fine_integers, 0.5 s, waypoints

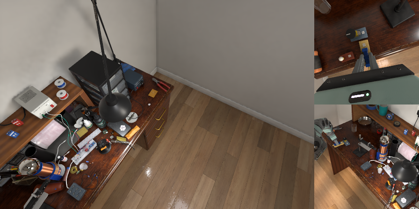R -201 471 64, 9 28 -96, 93 -37 -2, 18. Base. Camera 284 20 979, 49 15 -86, 29 -96 0
-20061,47146,6439,-24329,-16441,-3492,1815,0,0,0

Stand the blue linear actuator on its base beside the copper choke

-474,44256,8429,-21916,-17744,-771,1244,13,-6,-3
